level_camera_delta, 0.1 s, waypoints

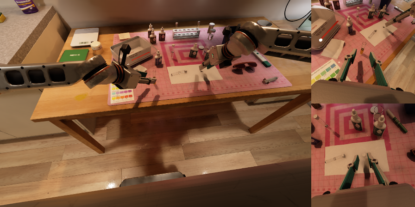R 259 447 534, -12 85 52, 98 0 22, 32. L -34 420 426, 52 64 57, 74 0 -67, 48. Camera 503, 0 83 56, 100 0 0

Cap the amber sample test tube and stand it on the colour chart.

R500508505499500499493 L507510509500500500494
